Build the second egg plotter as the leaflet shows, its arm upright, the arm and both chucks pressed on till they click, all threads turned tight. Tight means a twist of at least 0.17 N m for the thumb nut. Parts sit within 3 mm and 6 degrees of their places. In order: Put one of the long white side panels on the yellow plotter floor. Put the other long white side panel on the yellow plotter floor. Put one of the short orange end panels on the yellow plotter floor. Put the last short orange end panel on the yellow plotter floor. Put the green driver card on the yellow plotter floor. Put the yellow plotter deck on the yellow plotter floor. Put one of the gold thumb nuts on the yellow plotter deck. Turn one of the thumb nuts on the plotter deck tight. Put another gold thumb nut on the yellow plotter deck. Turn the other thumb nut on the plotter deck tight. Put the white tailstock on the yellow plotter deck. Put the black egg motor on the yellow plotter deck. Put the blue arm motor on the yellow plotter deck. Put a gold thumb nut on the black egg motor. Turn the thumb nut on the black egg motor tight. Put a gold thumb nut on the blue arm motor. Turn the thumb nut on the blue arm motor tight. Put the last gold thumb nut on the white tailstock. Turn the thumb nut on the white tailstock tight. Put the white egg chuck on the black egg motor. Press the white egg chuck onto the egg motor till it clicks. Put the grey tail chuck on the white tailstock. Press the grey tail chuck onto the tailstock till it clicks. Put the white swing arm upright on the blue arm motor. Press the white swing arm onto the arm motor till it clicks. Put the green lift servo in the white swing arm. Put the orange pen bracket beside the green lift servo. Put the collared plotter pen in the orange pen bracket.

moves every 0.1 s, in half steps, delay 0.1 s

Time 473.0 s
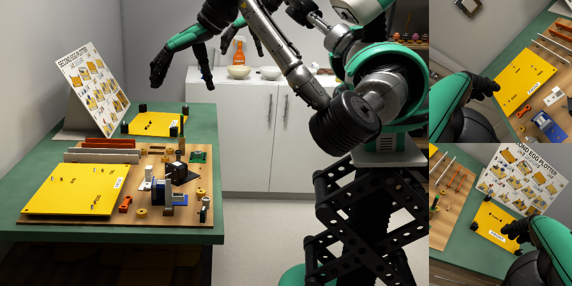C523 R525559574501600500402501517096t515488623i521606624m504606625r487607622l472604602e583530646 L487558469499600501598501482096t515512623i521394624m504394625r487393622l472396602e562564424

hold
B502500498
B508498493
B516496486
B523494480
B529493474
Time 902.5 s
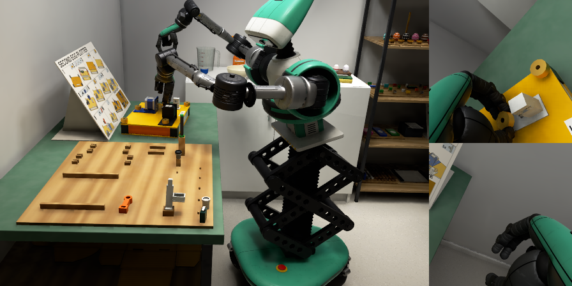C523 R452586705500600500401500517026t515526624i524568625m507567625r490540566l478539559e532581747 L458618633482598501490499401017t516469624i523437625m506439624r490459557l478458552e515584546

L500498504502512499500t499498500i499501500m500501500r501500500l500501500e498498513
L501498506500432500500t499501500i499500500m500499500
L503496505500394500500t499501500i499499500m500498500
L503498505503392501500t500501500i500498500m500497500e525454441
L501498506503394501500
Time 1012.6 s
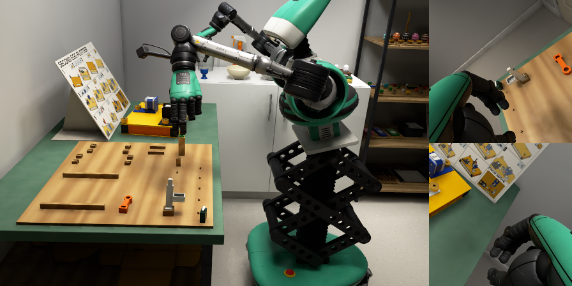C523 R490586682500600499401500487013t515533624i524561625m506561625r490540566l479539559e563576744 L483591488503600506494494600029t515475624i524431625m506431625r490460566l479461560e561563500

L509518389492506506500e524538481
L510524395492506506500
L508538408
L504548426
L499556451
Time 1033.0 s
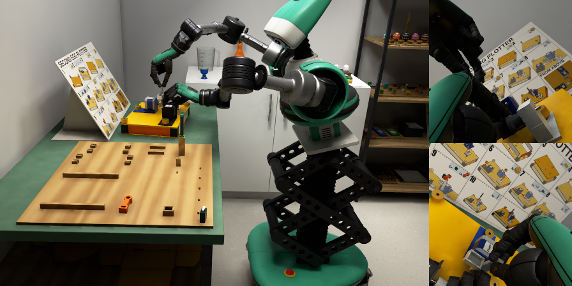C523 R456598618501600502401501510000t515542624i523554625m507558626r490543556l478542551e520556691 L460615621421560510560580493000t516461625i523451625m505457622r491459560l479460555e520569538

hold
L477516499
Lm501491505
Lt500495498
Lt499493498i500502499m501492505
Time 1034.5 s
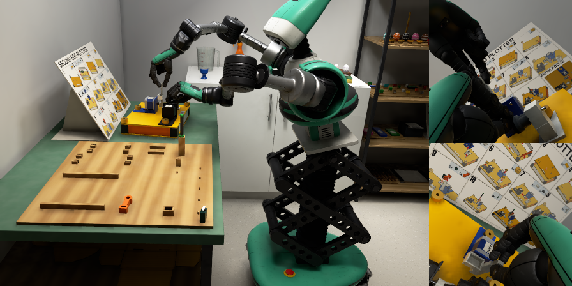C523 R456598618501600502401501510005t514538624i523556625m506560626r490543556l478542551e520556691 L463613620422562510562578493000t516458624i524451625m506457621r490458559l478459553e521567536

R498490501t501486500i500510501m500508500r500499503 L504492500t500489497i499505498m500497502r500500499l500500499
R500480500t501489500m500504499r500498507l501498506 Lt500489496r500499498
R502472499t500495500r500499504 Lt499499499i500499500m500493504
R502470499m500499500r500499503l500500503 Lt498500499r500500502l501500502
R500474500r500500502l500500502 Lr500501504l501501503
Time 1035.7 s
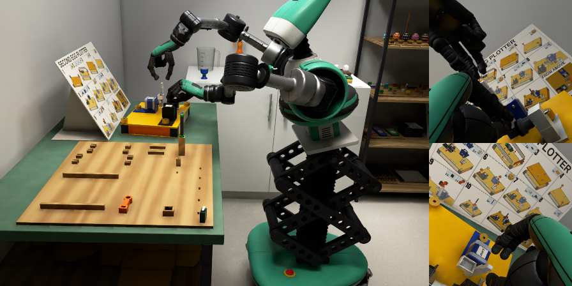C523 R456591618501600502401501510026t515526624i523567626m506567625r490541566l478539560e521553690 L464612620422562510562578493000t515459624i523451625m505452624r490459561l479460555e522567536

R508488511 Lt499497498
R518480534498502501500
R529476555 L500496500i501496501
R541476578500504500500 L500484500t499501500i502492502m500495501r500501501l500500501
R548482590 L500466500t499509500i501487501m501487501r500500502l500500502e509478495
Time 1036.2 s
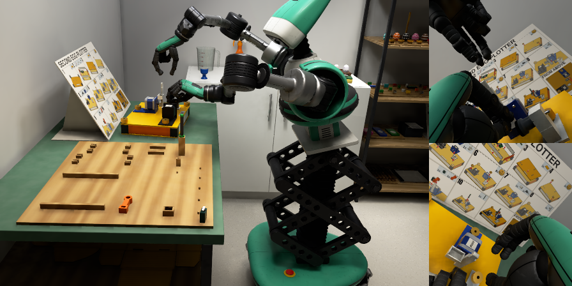C523 R460587626501600501401500511026t515526624i523567626m506567625r490541566l478539560e523552696 L464612620422562510562578493000t515460623i524451625m505452624r490459561l479460555e522567535

R551486597500502500500 L502444495499500498500t499514501i501485501m501485501r500500502l500502503e520466483
R552490599499502498500 L503428485498500496500i500485500m501486500r500500502l501501503e531462468
R553490601 L505428466500500491500i500491499r500500502l500500502e543466452
R553496601501504497500e562522583 L509444448500500487500i499496499m500496500r500500502e552474436
R551496600e566524578 L513456423498500483500l500500501e570484418
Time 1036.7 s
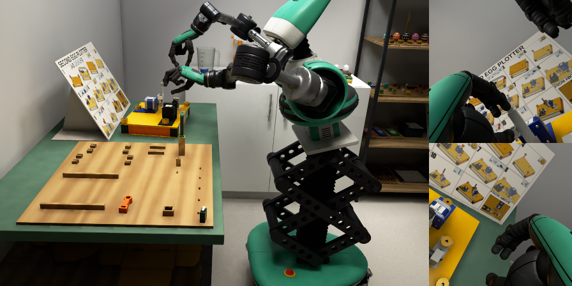C523 R473584650500600500401500514026t515526624i523567626m506567625r490541566l478539560e535555718 L464598615425565510565576493024t514473624i525433626m506434625r490459564l479461559e528559530

R552498599502504499500e568530573 L518468402496500480500r500501501e585498405
R551500597e570538567 L522480389498500479500t501499500i500501500r500501501e598516398
R549502592 L525486385499502480500e609532402
R542504580499502498500 L525490385500502482500i500501500
R535508565 L525492385498500483500
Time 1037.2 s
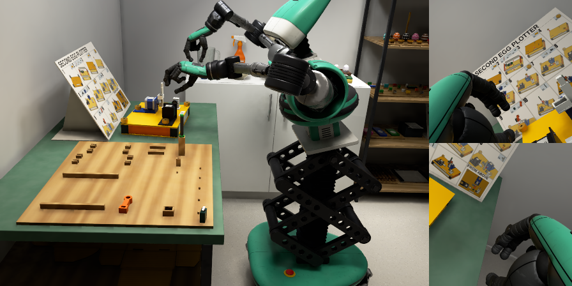C523 R486584674500600500401500516026t515526624i523567626m506567625r490541566l478539560e553563736 L470592590436577509576564490024t515473624i524434625m506433625r490460566l479461560e549561506

R523506544501502497500 L525494385498500483500
R513504525502502499500 L526496382499500485500
R506502508 L526496382499502485500
L526498382499500485500
L524498383497500486500
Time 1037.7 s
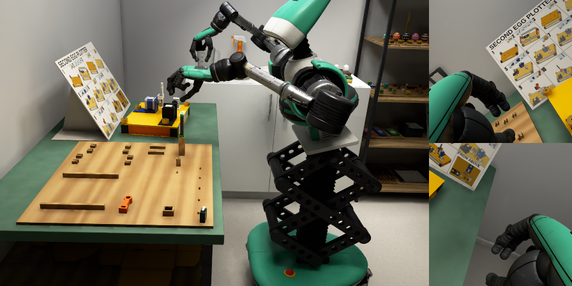C523 R490586682500600500402500517026t515526624i523567626m506567625r490541566l478539560e561570742 L476591561447585508584553489024t515472624i524434625m506433625r490460566l479461560e576580492

L524498383497500486500
L524498383497502486500
L526500382497502486500
L527500384497500486500
L525500385497500486500
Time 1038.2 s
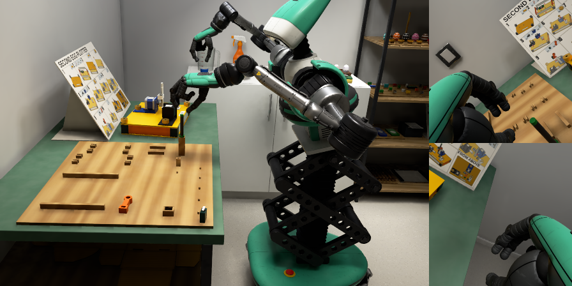C523 R490586682500600500402500517026t515526624i523567626m506567625r490541566l478539560e561569742 L483591531457590507589543487024t515472624i524434625m506433625r490460566l479461560e592595491

R501500502 L525500385497500486500
L524502383497502486500
L524502383497500486500
L524502383497500486500
L525502385499500485500
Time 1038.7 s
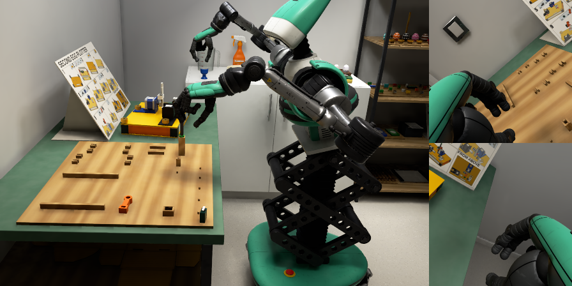C523 R490586682500600500402500517026t515526624i523567626m506567625r490541566l478539560e561570742 L489591502468595505594532486024t515472624i524434625m506433625r490460566l479461560e598598492

L525504385498502483500
L525506385496502484500
L525508385495500482500
L523512386497500481500
L521518389496500480500
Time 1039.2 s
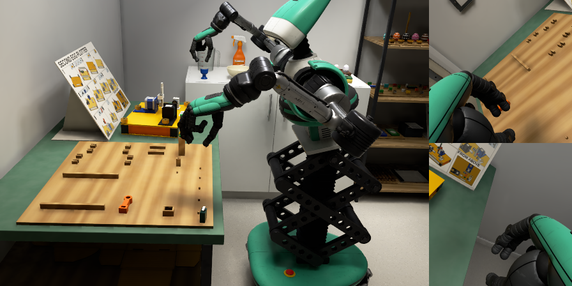C523 R490586682500600500402500517026t515526624i523567626m506567625r490541566l478539560e561570742 L495593472482598504597518485024t515472624i524434625m506433625r490460566l479461560e594593491

L517528400494500480500
L515538417494500480500
L509554441496500484500
L504568461496500488500
L500574479496500493500
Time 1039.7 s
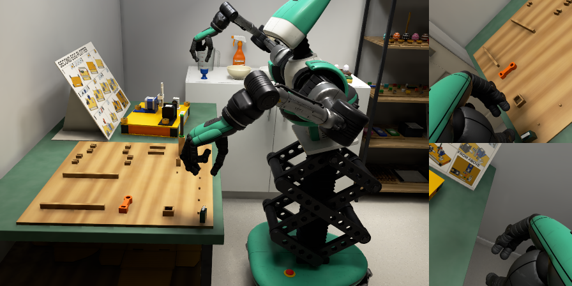C523 R490586682500600500402500517026t515526624i523567626m506567625r490541566l478539560e561570742 L499603451497600502599503483024t515472624i524434625m506433625r490460566l479461560e585586491

L500570491
L499552498
L500532500
L500514500
hold
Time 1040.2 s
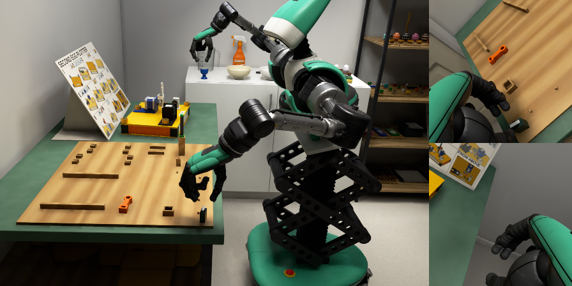C523 R490586682500600500402500517026t515526624i523567626m506567625r490541566l478539560e561570742 L499616449500600501599501483024t515472624i524434625m506433625r490460566l479461560e587588491

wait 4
L498498501
hold
hold
hold
L500512500
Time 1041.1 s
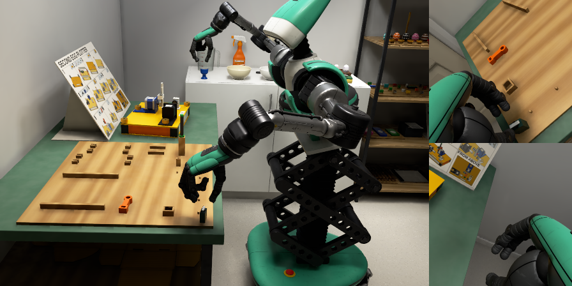C523 R490586682500600500402500517026t515526624i523567626m506567625r490541566l478539560e561570742 L499616449499600500599501483024t515472624i524434625m506433625r490460566l479461560e587588491

L500528500
L502540499
L502544499498500501500
L500536500
L501524502
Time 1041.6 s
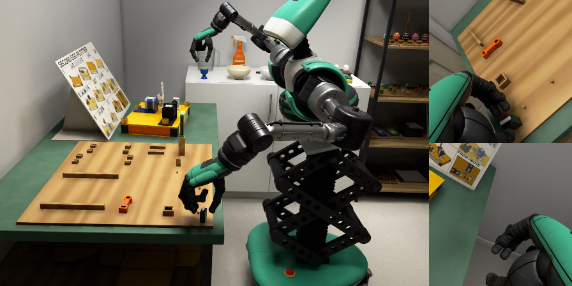C523 R490586682501600500402500517026t515526624i523567626m506567625r490541566l478539560e561570742 L498624449499600500599501483024t515472624i524434625m506433625r490460566l479461560e588589491

hold
hold
hold
Lt500495500i500505500m500505500
hold
L500500500i500506500m500505500
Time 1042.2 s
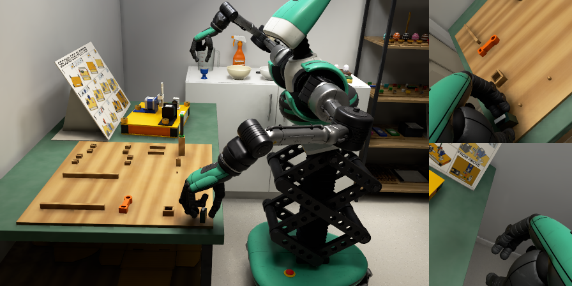C523 R490586682500600500402500517026t515526624i523567626m506567625r490541566l478539560e561570742 L499626449499600500599501483020t515470624i524436626m506436625r490460566l479461560e589590491

Lt500496500i500506500m500505500
Lt500496500i500506500m500505500
Lt500496500i500506500m500505500
Lt500499500i499502500m500501500
Lt500494498i499503499m500502499
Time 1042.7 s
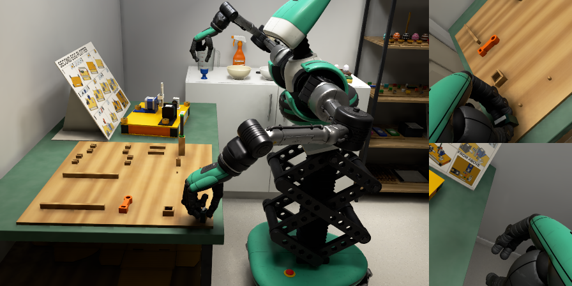C523 R490586682500600500402500517026t515526624i523567626m506567625r490541566l478539560e561570742 L498626449499600500599501483009t515467625i524443626m506442626r490460566l479461560e589590491

Lt501488496i498505498m500504498r500500497l501500498
Lt502484495i499507497m500506497
L500498500t502486495r500500497l501499497
L500494500t502485496i499509497m499508497r500500497l501500497
L500486500
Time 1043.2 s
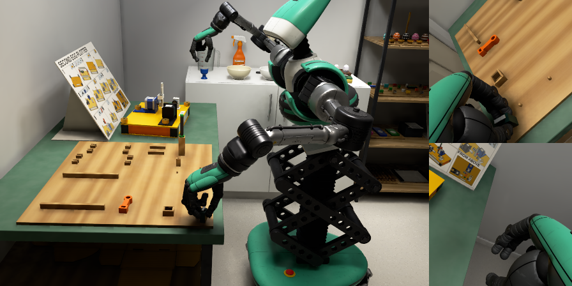C523 R490586682500600500402500517026t515526624i523567626m506567625r490541566l478539560e561570742 L498626449499600500599501483007t515465624i524443626m507442625r490460563l479461557e589590491

L500476500r500500497l500500498
L500472500t502485495i498508497r500500497l500500498
L500474500
L500482500r500499497l500499498
L500490500
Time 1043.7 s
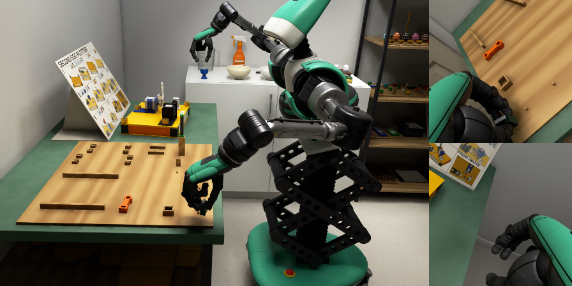C523 R490586682500600500402500517026t515526624i523567626m506567625r490541566l478539560e561570742 L498621449499600500599501483007t515465625i524444626m506442626r490460559l479461554e588589491

hold
Lr500499499l500499499
hold
L501498502
L502488504r499499499l500499499
L500472509
L494448523
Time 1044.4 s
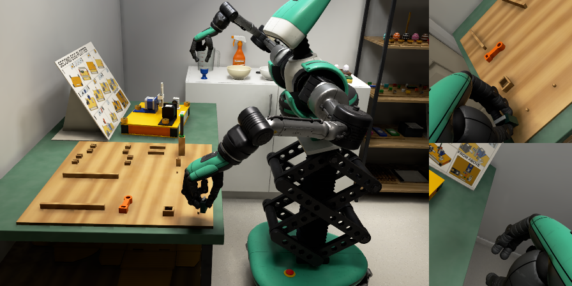C523 R490586682501600500402500517026t515526624i523567626m506567625r490541566l478539560e561570742 L498619450499600500599501483007t515465625i524444626m506442626r490458557l478459552e588589491

L488432542
L485426565
L480430581500498500500
L474440593
L474450600
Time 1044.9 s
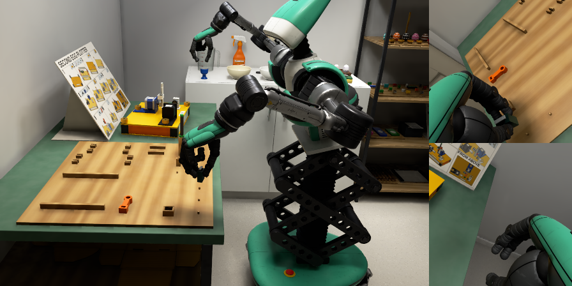C523 R490586682501600500402500517026t515526624i523567626m506567625r490541566l478539560e561570742 L496604462499600499599501484007t515465625i524444626m506443626r490458556l478458551e588588491

L471458604502498499500
L470462606
L469468609500498500500
L469472609
L469476609
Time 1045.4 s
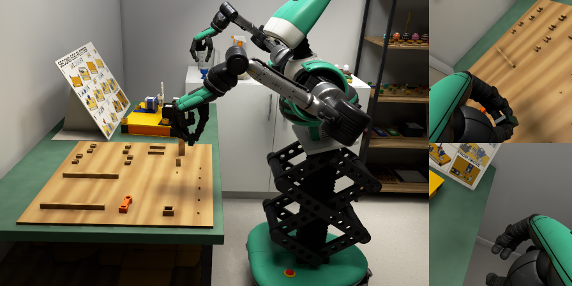C523 R490586682501600500402500517026t515526624i523567626m506567625r490541566l478539560e561570742 L489594488499600499599501486007t515465625i524444626m506443626r490458556l478458551e586586491

L469480609
L469484612501498502500
L469484612
Re502500499 L468486610500498500500e453468509
L468488610
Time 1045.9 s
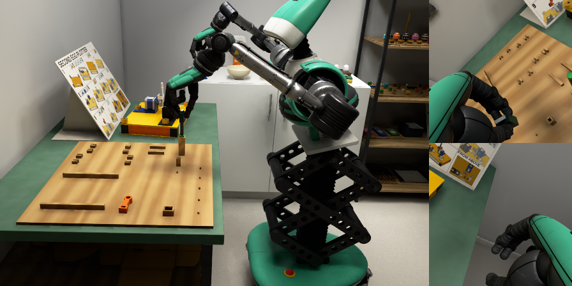C523 R490586682501600500402500517026t515526624i523567626m506567625r490541566l478539560e561570742 L481589516498600499599502487007t515465625i524444626m506443626r490458556l478458551e577582491

L468488610
L469494612
L469494612501498502500
L469494612e437462531
L471496613e438456537
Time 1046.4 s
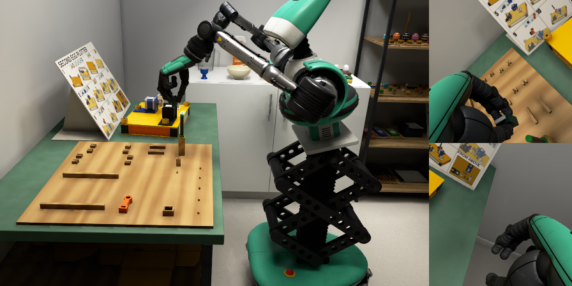C523 R490586682501600500402500518026t515526624i523567626m506567625r490541566l478539560e561569742 L474587544499600499599501488007t515465625i524444626m506443626r490458556l478458551e562573496

L470498611500498500500
L469502612
L469504612501498502500
L469506612
L470506611501498502500e439468569
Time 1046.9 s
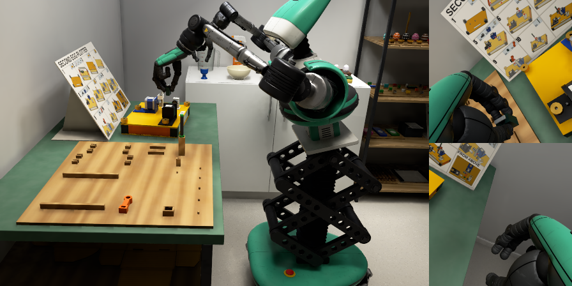C523 R490586682500600500402500518026t515526624i523567626m506567625r490541566l478539560e561569742 L466587572499600499599501489007t515465625i524444626m506443626r490458556l478458551e545563508

L470510611
L470514611498498501500
R500498500 L472520605
L475524599501498502500
L481530580501498502500e467498561
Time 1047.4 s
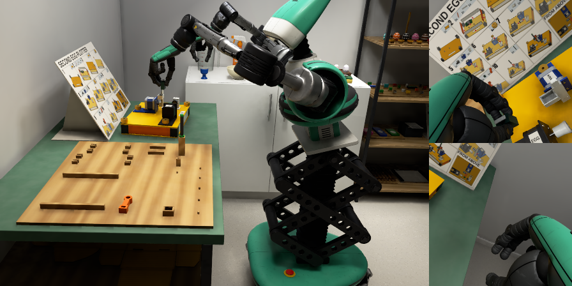C523 R490586682500600500402500518026t515526624i523567626m506567625r490541566l478539560e561570742 L459590600499600498600501491007t515465625i524444626m506443626r490458556l478458551e530558527

L487532561e476498549
L492526536
L496520518
L498508505501498502500
hold
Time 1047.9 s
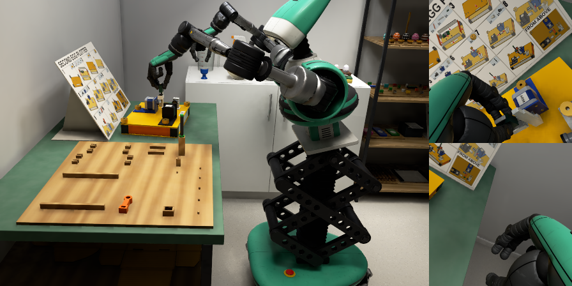C523 R490586682501600500402500517026t515526624i523567626m506567625r490541566l478539560e561569742 L456597614499600498600501492007t515465625i524444626m506443626r490458556l478458551e524558538

hold
hold
hold
L502500499
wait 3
L500502500
L500506500
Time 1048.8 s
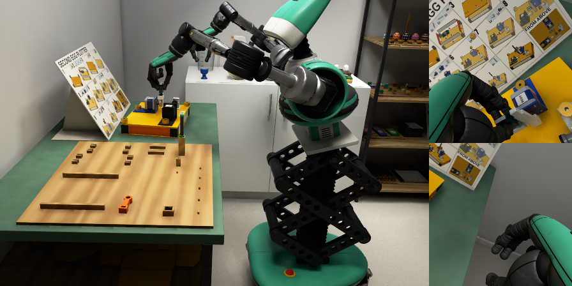C523 R490586682500600500402500517026t515526624i523567626m506567625r490541566l478539560e561570742 L456598614498600498600501492007t515465625i524444626m506443626r490458556l478458551e524558538

L500510500500498500500
L500510500
L500510500
L499508498
hold
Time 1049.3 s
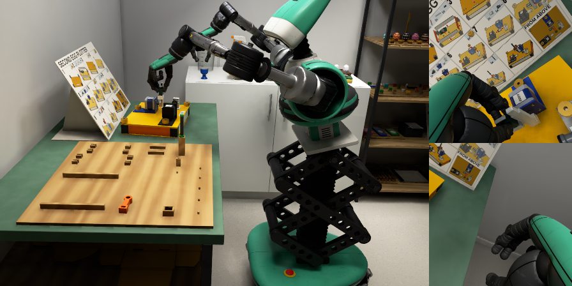C523 R490586682501600500402500517026t515526624i523567626m506567625r490541566l478539560e561570742 L456600614498600498600502493007t515465625i524444626m506442626r490458556l478458551e524559538

hold
hold
L503504501
L501508502
L500512500
L500510500
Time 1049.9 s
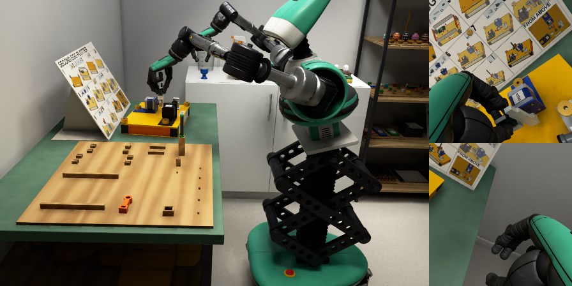C523 R490586682501600500402501517026t515526624i523567626m506567625r490541566l478539560e561570742 L455601614498600498600501493007t515465625i524444626m506442626r490458556l478458551e523560538

hold
L503502501
hold
hold
Lt501492498i499504499m500504498
Lt500499500i500501500m500501500
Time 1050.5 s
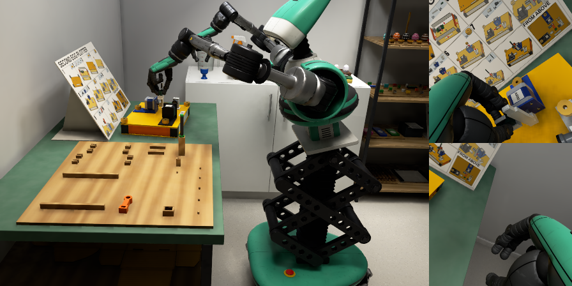C523 R490586682500600500402500517026t515526624i523567626m506567625r490541566l478539560e561569742 L455602614498600498600502493007t515465625i524444626m506443625r490458556l478458551e523560538

Lt500501500i500499500m500499500
Lt500502500i500498500m500498500
Lt500502500i500498500m500497500
Lt500503499i500497499m500497500
Lt500506499i500493499m500492500r500500503l501502502
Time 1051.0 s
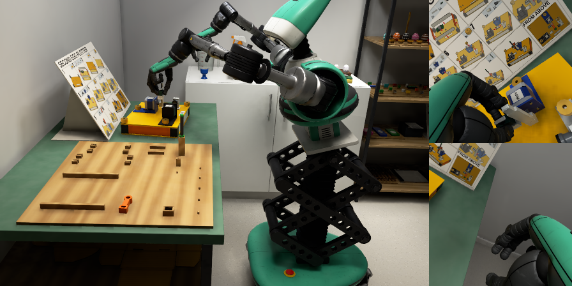C523 R490586682501600500402500517026t515526624i523567626m506567625r490541566l478539560e561570742 L456602614498600498600502493011t515468625i525441626m506441625r490458556l478458551e523560538

Lt500504500i499493500m500491501r500501504l501503503
Lt500502500i499495500m500494500r500502508l501502505
Lm500499500
L500494500m500502500l500500503
L500486500r500500502
